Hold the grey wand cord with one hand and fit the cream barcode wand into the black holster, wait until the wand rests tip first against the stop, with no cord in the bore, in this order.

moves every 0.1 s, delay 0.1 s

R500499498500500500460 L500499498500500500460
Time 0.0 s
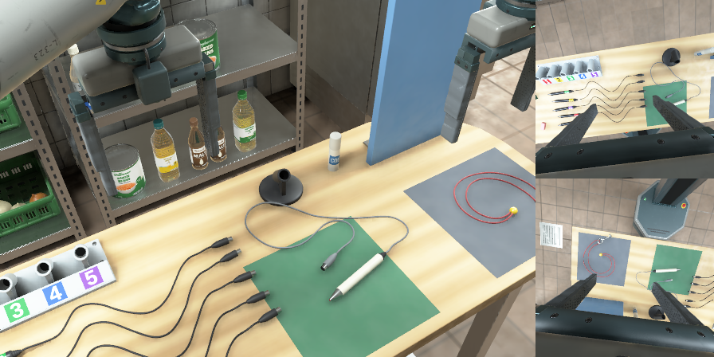C544 R580622405500600500413500451128e663572395 L467617378500600500587500550128e428561303

R496502496499504499460 L502503502500501500460
R489508491498510499460 L506510508500503500460
R479517485496519498460 L511520517500506500460
R470526479494527497463 L515530525500509500460
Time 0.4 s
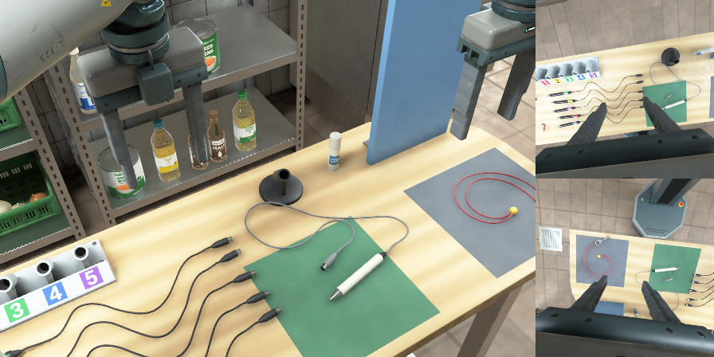C544 R577624403501600498409500459050e660572397 L469620380500600500588500547053e429562305

R463534474492533497500 L519539531500512500475
R458540470491537498500 L522545535501513500500
R456543468490539499500e466519511 L523550536501513500500
R455546468490540501500 L524552536501513500500
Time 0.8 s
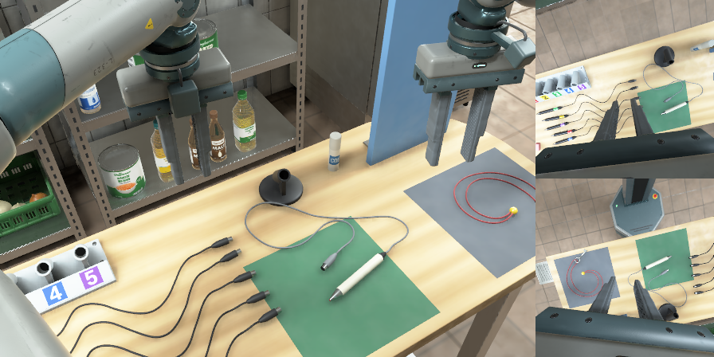C544 R564637395501599488400500497042e648577401 L476634391500600499594500535028e437571316

R456547470490540502500 L523554535501514500500
R456549471490540503500 L522555534501514500500
R459547474490539504500 L520554532501513500500
R463545477491537505500 L518552528501512500500
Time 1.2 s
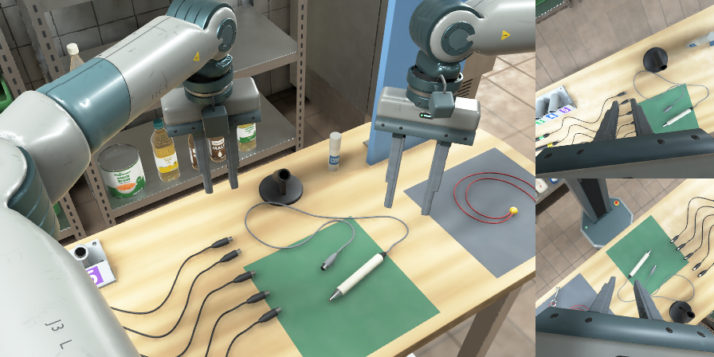C544 R549653386491597478409501541042e640586404 L484652403501600499598500520028e448581326

R469539481493532505500 L515546523502511501500
R476533485495527505500 L511538517502509501500
R482525489496521505500 L508528511502507500500
R488517493497515504500 L504519507501505500500
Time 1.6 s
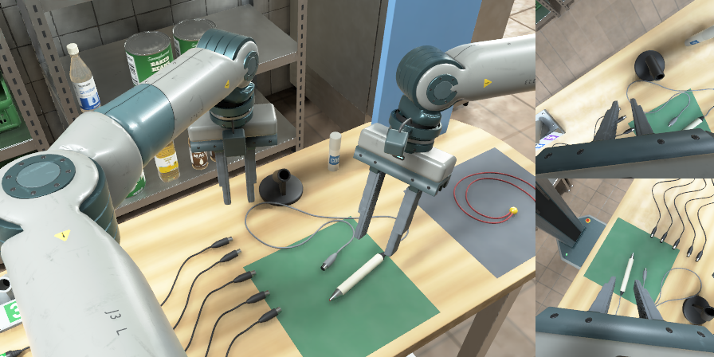C544 R540665381478595476427501569042e639595403 L488666409500600500600500509028e456589331

R493510496499509502500 L502511503
L501505501
hold
hold
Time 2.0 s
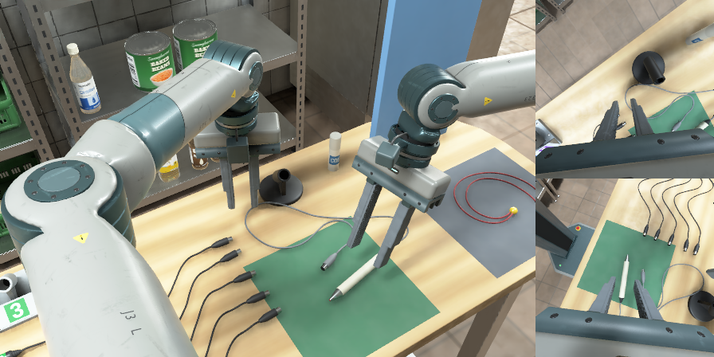C544 R538668381475594477433500574042e639598403 L489669410500600500600500506028e457591332

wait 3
R500498498 L500498498
R500498497
hold
L500498498
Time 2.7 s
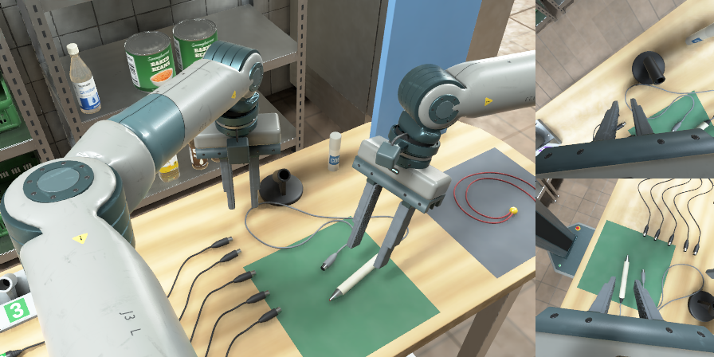C544 R538668380475594477433500574042e640598403 L489669410500600500600500506028e457591332

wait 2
L500500498
L500506498
L501513499
L501521499
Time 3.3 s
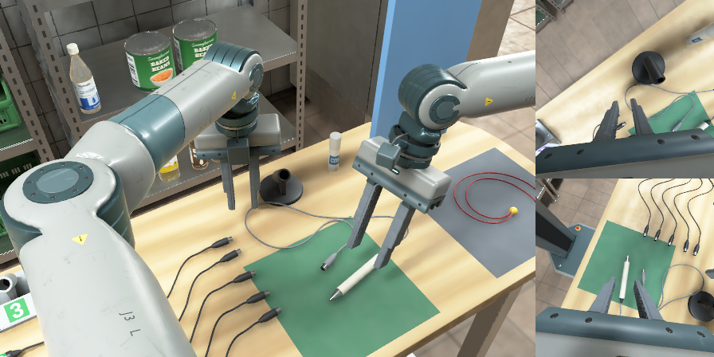C544 R538668380475594477433500574042e640598403 L489670410500600500600500506028e457592332

L502525499
L501523499
L500518499
L500512498
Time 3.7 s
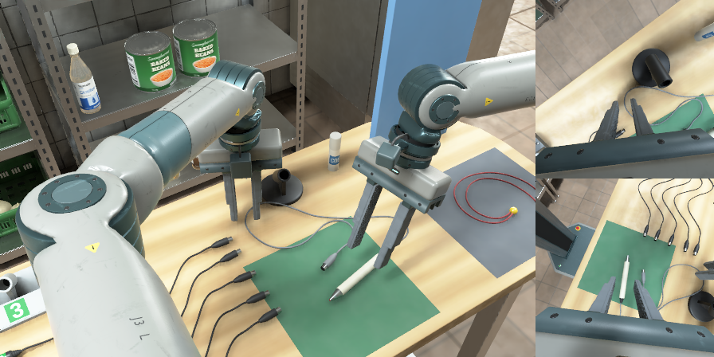C544 R538668380475594477433500574042e640598403 L490679411500600500600500506028e459596332

L499507498
hold
hold
hold
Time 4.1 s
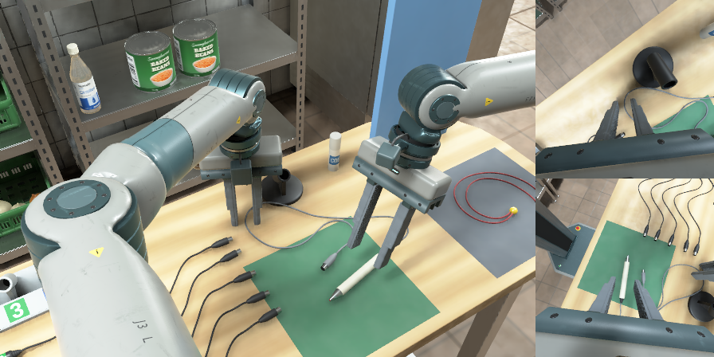C544 R538667380475594477433500574042e640598403 L490680410500600500600500506028e459598332

L500499499500500500472
hold
hold
hold
L500497498502500498500
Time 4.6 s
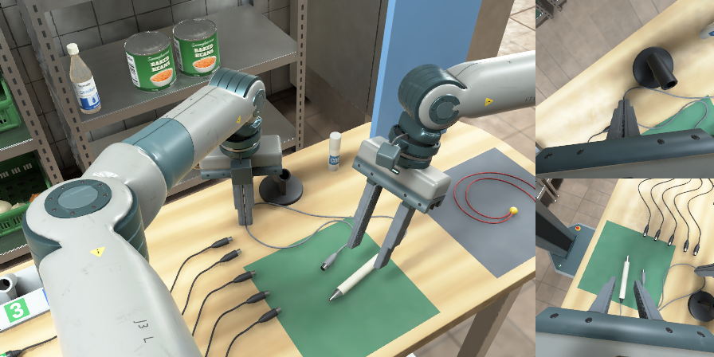C544 R538668380475594477433500574042e640598403 L490680411500600500600500506001e460598332

L500493498504500495500
L498489497506500490500
L495486496509500486500
L493485494510500484500
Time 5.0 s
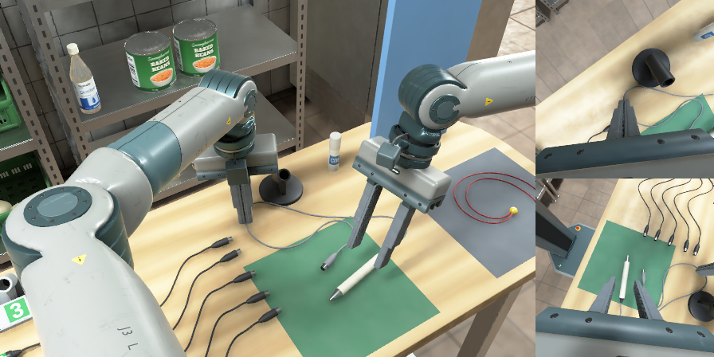C544 R538668380475594477433500574042e640598403 L489678410509599505599491506001e453598328

L492487493510500484500
L493489494509500486500
R500499499 L495492496507500489500
L497494497504500493500
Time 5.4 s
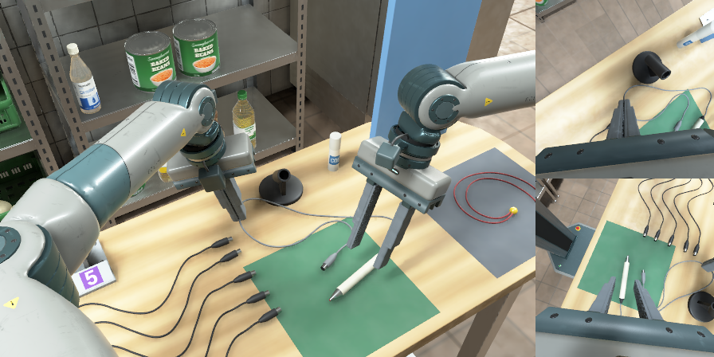C544 R538667380475594477433500574042e640598403 L487674409525596515597474504001e442601319

L498497498502500496500
hold
hold
hold
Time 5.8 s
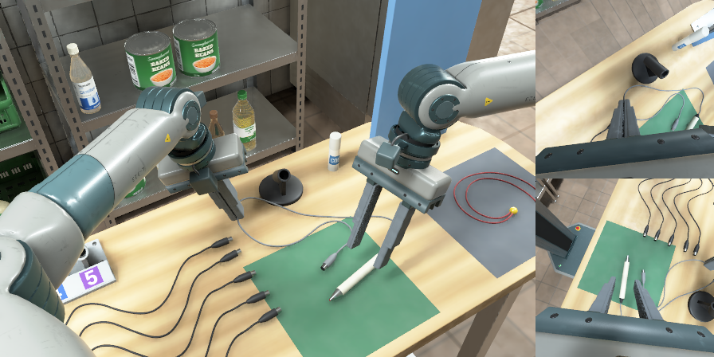C544 R538668380475594477433500574042e640598403 L486674409528595516596471504001e440602317

L500499498
R500500499
R500506499e499502500
R500513499e499504500
R500521499500501501500
R500525499
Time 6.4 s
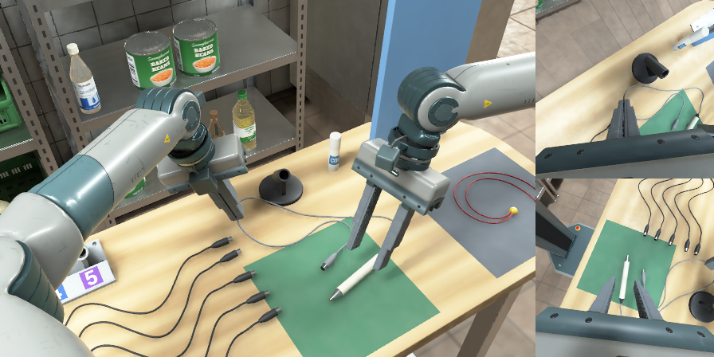C544 R538670380475594477433500574042e639599402 L486674409528595516596471504001e440602317

R500523500
R500518499500500500500
R499511499
R500507498
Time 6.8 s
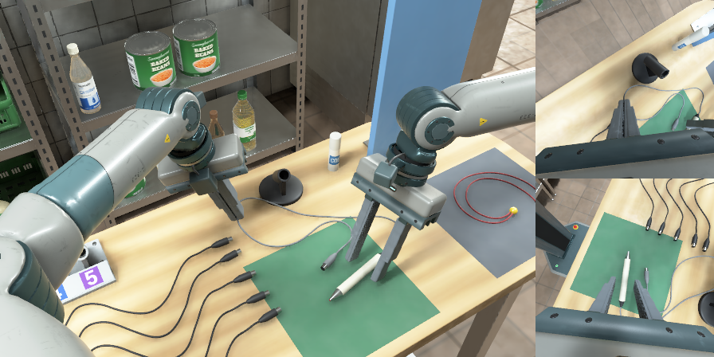C544 R538677381474594477433500575042e639602402 L487674409528595516596471504001e440602317

R500503499
hold
hold
R500499499500500500460
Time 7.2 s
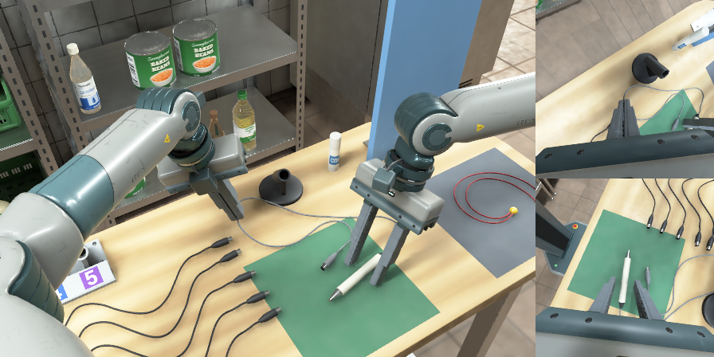C544 R538679381474594477433500575042e639603402 L486674409528595516596471504001e440602317

R500499499500500500460
R500499499500500500472
hold
R500497498
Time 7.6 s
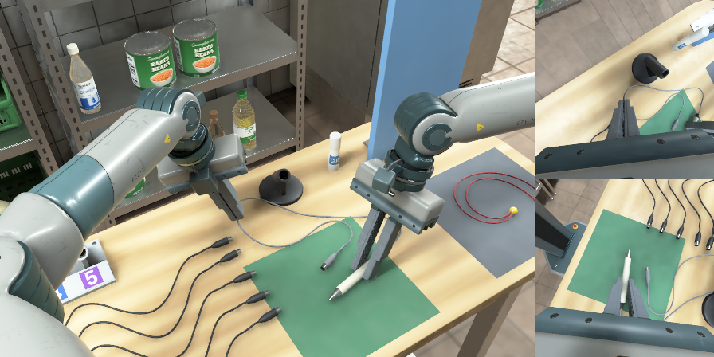C544 R538679381474594477433500575013e639603402 L486674409528595516596471504001e440602317

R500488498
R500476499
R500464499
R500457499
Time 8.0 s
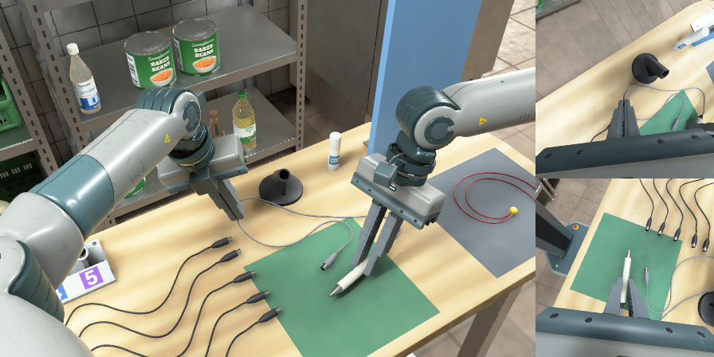C544 R538673381474594477433500575013e640600402 L486674409528595516596471504001e440602317

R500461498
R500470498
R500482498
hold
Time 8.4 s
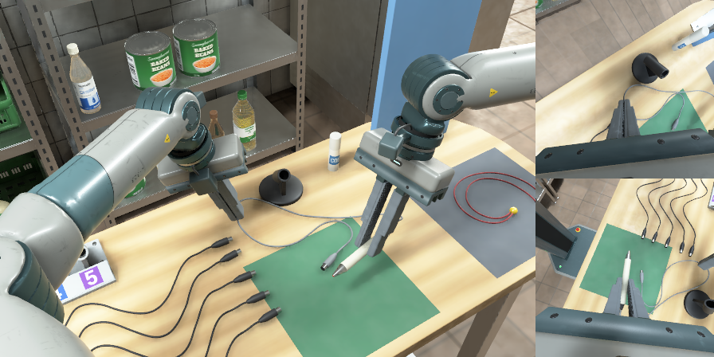C544 R538663380474594477433500575013e640595403 L486674409528595516596471504001e440602317

hold
hold
hold
R497497502501506498500
R494495506503513496500e489492503
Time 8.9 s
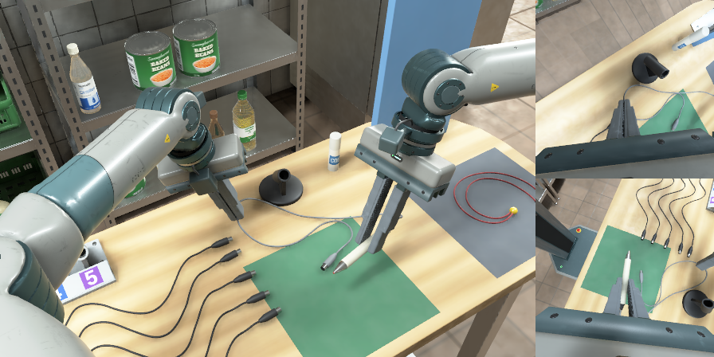C544 R538662381474594478436500577013e640595403 L487674409528595516596471504001e440602317

R489492511505523493500e480486505
R486490515506530490500
R482487518506536488500
R481485519505540486500
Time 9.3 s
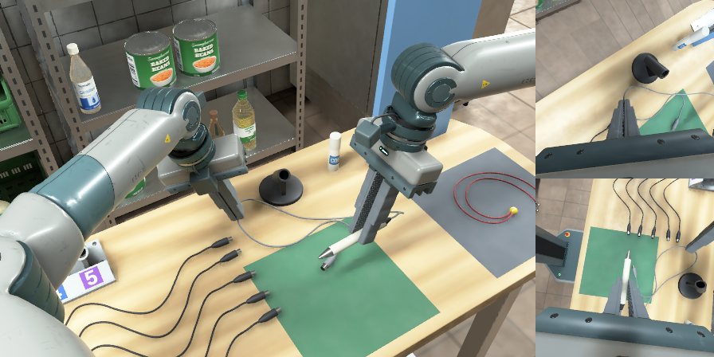C544 R534659386479597489460502592013e632590405 L486674409528595516596471504001e440602317

R480484519504541485500
R480484519502542484500
R480484518500542484500
R480484517499542485500
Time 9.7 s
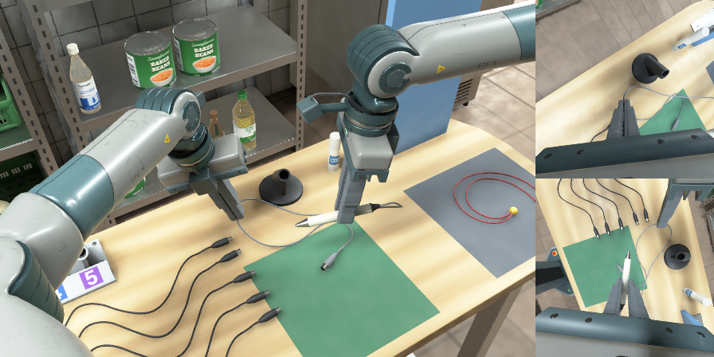C544 R528654392494600497506503600013e616584406 L486674409528595516596471504001e440602317

R480485516497542485500e452485496 Le502501501
R480485515495542486500
R480487514493542487500
R480488514492542488500
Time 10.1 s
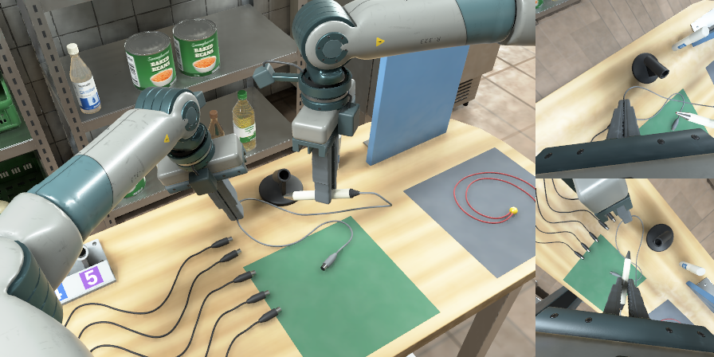C544 R521650398508599490553504585013e601580405 L486674409528595516596471504001e440602317

R480491513490542489500
R481492512489542490500
R483496511488540492500
R485497510489536494500
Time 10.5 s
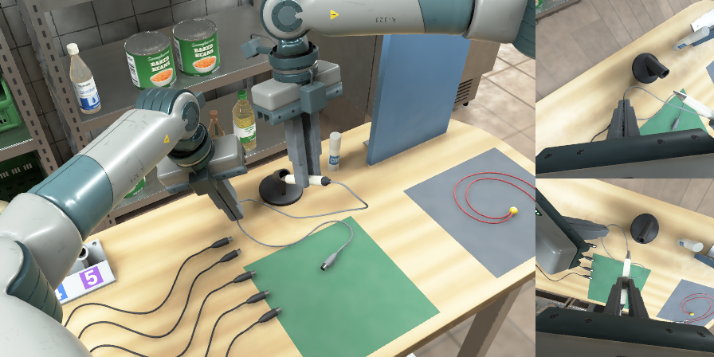C544 R515648403511596473586505550013e592580404 L486674409528595516596471504001e440602317

R487499508490530496500
R490500506492525498500
R493501504494518499500
R496501503496512499500
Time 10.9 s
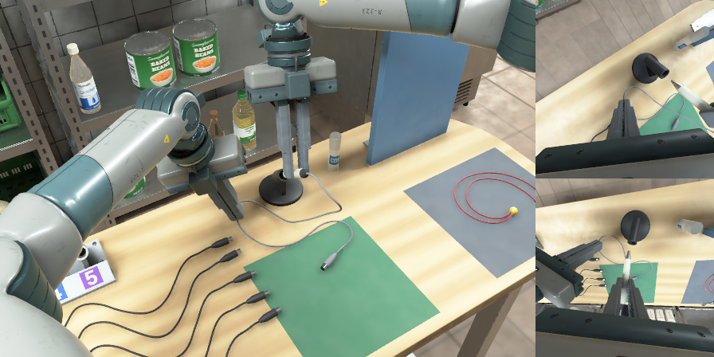C544 R511648406503592460598505521013e590583403 L486674409528595516596471504001e440602317

R498500501
hold
R500499499500501500500
hold
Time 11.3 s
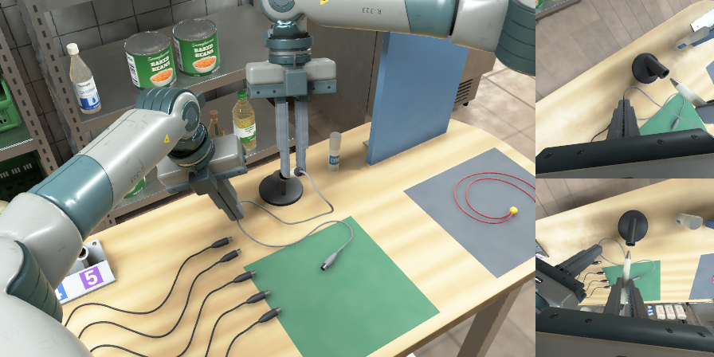C544 R511648406502591458599505515013e589584403 L486674409528595516596471504001e440602317

hold
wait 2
R500502501
R500505503499500500500
R499507506
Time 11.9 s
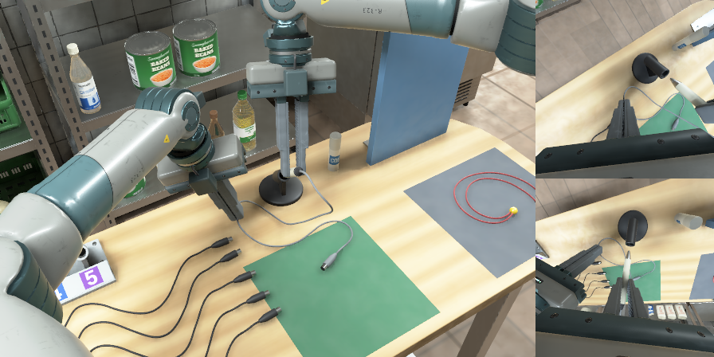C544 R511649407502591458599505515013e589584403 L486674409528595516596471504001e440602317

R499508507
R499509508
R499510508
R498510510
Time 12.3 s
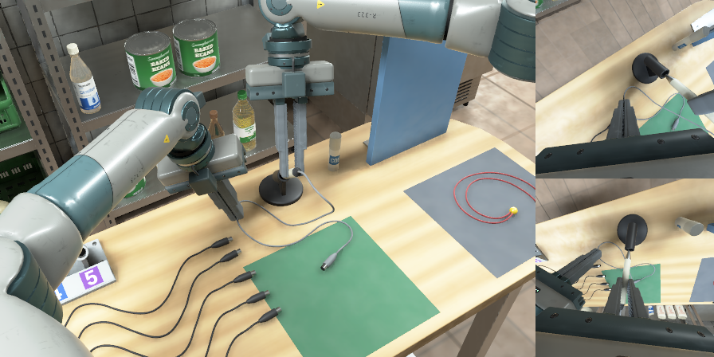C544 R510651410502590457599505515013e587586402 L486674409528595516596471504001e440602317

R498511510
R497512511
R497512512
R497512511501500500500
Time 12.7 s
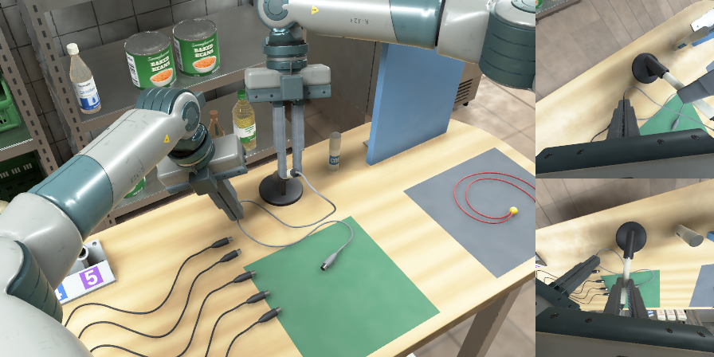C544 R509655413502590457599505515013e583588401 L486674409528595516596471504001e440602317

R498511510
R498510509502500500500
R499509508
R499507506502500500500
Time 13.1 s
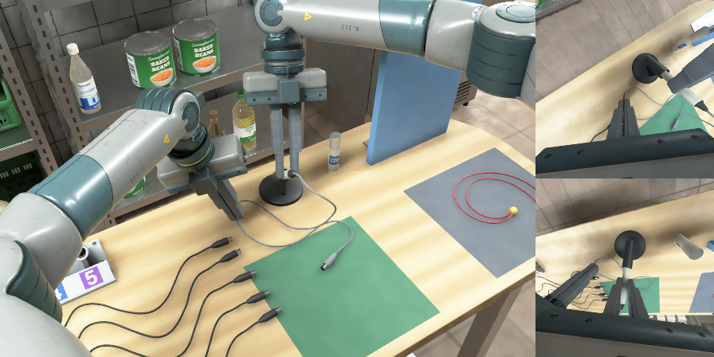C544 R508659417502591458599505515013e579590399 L486674409528595516596471504001e440602317

R499506505
hold
hold
R501500499
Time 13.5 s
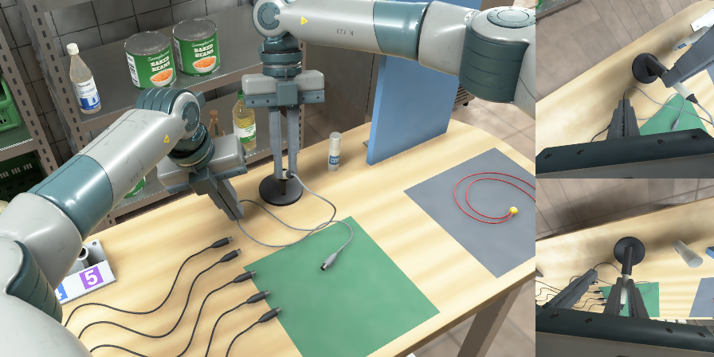C544 R508662419502591459599505515013e577591399 L486674409528595516596471504001e440602317

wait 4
R502500499
hold
hold
R502500499500500500523
hold
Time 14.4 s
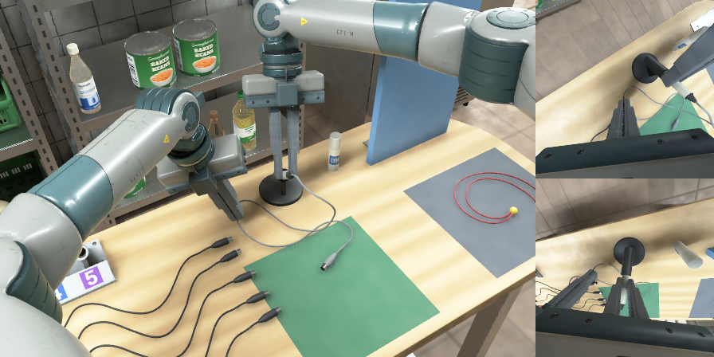C544 R508662419502591459599505515031e578591399 L486674408528595516596471504001e440602317

hold
R501498498
R501491500
R501477504
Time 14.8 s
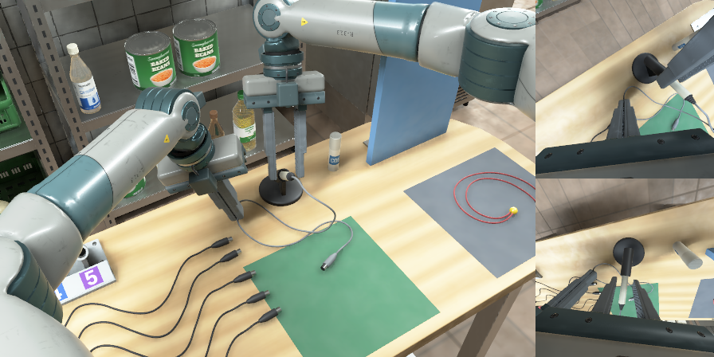C544 R508661420502591459599505515036e578591399 L486674409528595516596471504001e440602317

R500463508
R499451512
R499451511
R500458509
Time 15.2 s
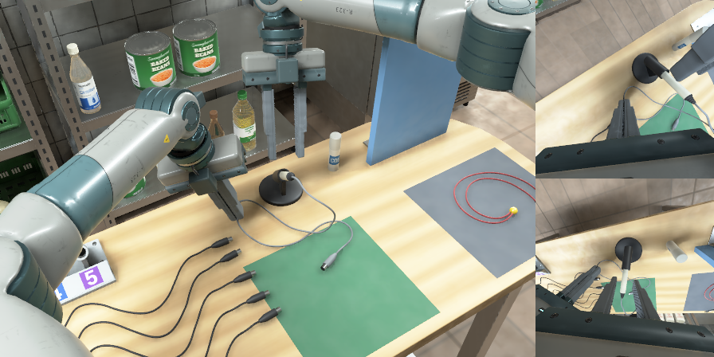C544 R508648423502591459599505515036e575584398 L486674409528595516596471504001e440602317

R501472505
R502485502
R502494500
hold
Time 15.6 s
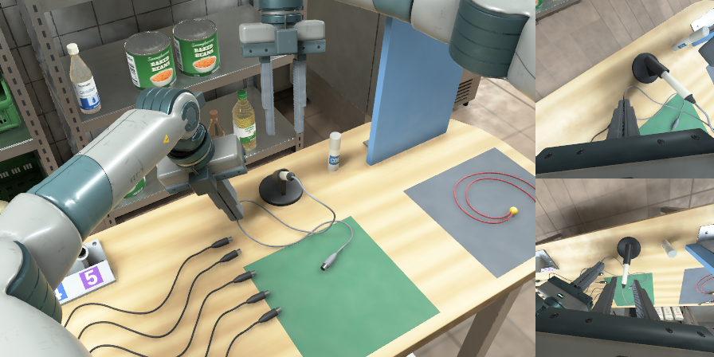C544 R508642425502591459599505515036e572580397 L486674408528595516596471504001e440602317

hold
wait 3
R502498497
hold
hold
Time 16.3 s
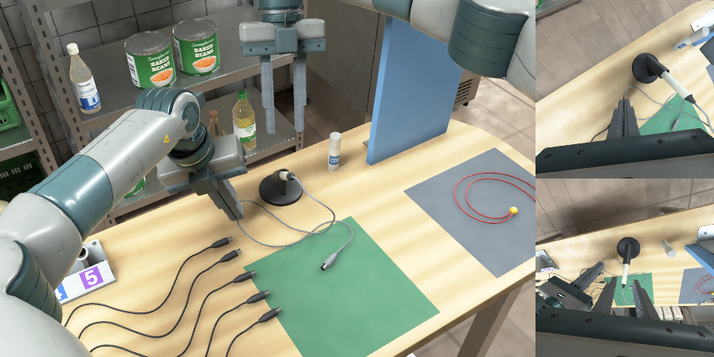C544 R508641425502591459599505515036e572580397 L486674409528595516596471504001e440602317

hold
L500503499
L500507499
L501509499
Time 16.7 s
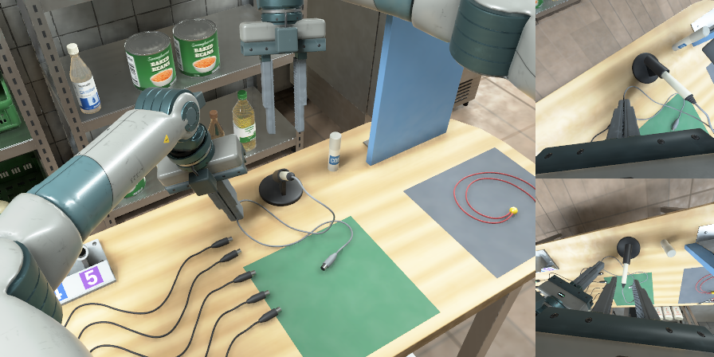C544 R508641425502591459599505515036e572580397 L486675409528595516596471504001e440602317

L501508499500500500527
L501505499
hold
hold
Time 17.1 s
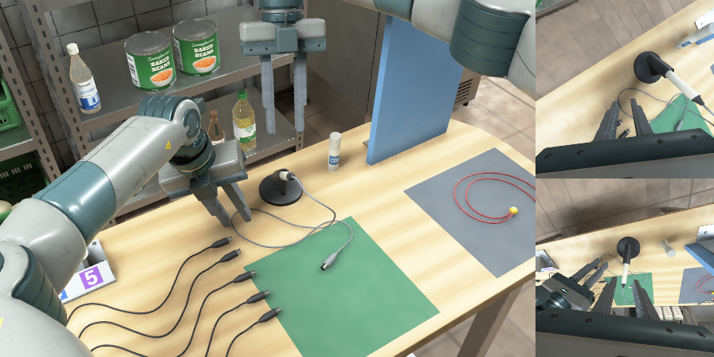C544 R508641425502591459599505515036e572580397 L486677409528595516596471504028e441604317

L501497499
L501485499
L501471499
L500457499
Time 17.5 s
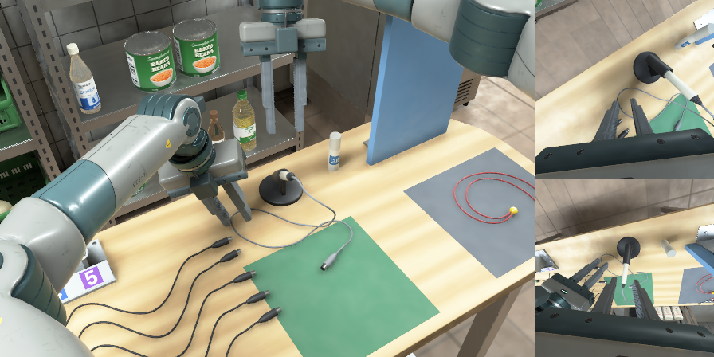C544 R508641425502591459599505515036e572580397 L486674409528595516596471504028e440602317

L500451498
L501455498
L501465499
L501479499
